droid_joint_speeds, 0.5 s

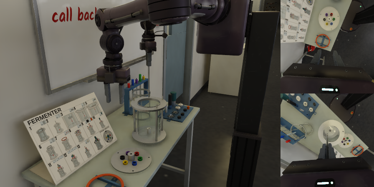R joints 111 22 -111 113 -71 13 138, 405 -51 424, 0 -1 -100, -66 75 0, 7. L joints 114 85 -123 120 -82 -2 -136, 361 381 382, 0 0 -100, -98 -18 0, 40. Torso joints 941. Base. Camera -51 1050 691, 39 -85 -34, -91 -41 -2

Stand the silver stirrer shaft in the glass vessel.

[-0.44, -0.25, -0.20, -0.26, 0.22, -0.40, -0.01, 1.00, 0.00, 0.00, 0.00, 0.00, -0.01, 0.00, 0.01, 0.64, -0.002, 0.000, 0.000, 0.000]
